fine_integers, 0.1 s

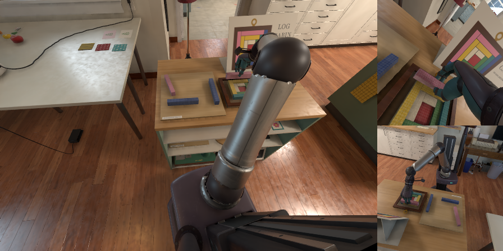R 585 -333 83, -1 1 -100, 98 -18 -1, 19, tips 15 29 124, 24 63 125, 6 63 125, -10 43 56, -22 42 51. Base. Camera 10 132 559, 53 -15 -83, -28 -96 0
58539,-33330,8289,-24066,-20023,-34,1892,1491,2930,12438,2386,6342,12521,650,6303,12544,-1033,4265,5578,-2194,4196,5112,0,0,0

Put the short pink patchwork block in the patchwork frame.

59707,-35474,7386,-24144,-20048,-64,452,1595,4213,12109,2253,5779,12326,606,5550,12258,-1068,4214,5621,-2120,4109,5192,0,-3,0
